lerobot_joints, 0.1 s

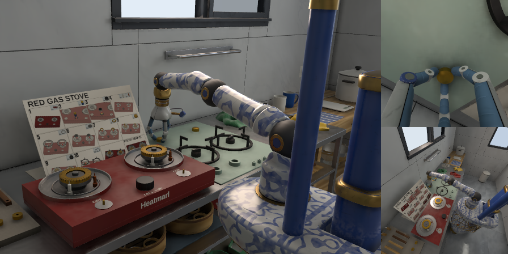R joints 10 73 4 27 -5 78 -107, 722 -102 23, 5 -1 -100, -17 99 -2, 32, tips 0 -22 147, 21 12 147, -22 12 147. Torso joints 463. Base. Camera -426 914 576, 66 -69 -31, -71 -70 4
{"j1.pos": 9.7, "j2.pos": 72.5, "j3.pos": 4.5, "j4.pos": 26.6, "j5.pos": -4.6, "j6.pos": 78.1, "j7.pos": -107.4, "grip.pos": 22, "thumb_x.pos": 0.0, "thumb_y.pos": -22.2, "thumb_z.pos": 147.2, "index_x.pos": 21.4, "index_y.pos": 12.4, "index_z.pos": 146.7, "middle_x.pos": -21.5, "middle_y.pos": 12.2, "middle_z.pos": 146.6, "t1.pos": 463.0, "forward.pos": 0.0, "left.pos": 0.0, "turn_left.pos": 0.0}

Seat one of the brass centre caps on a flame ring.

{"j1.pos": 9.6, "j2.pos": 72.6, "j3.pos": 4.5, "j4.pos": 26.5, "j5.pos": -4.6, "j6.pos": 78.1, "j7.pos": -107.4, "grip.pos": 11, "thumb_x.pos": 0.0, "thumb_y.pos": -20.2, "thumb_z.pos": 146.2, "index_x.pos": 20.4, "index_y.pos": 11.4, "index_z.pos": 145.7, "middle_x.pos": -20.5, "middle_y.pos": 11.2, "middle_z.pos": 145.6, "t1.pos": 463.0, "forward.pos": -0.1, "left.pos": 0.0, "turn_left.pos": 0.0}
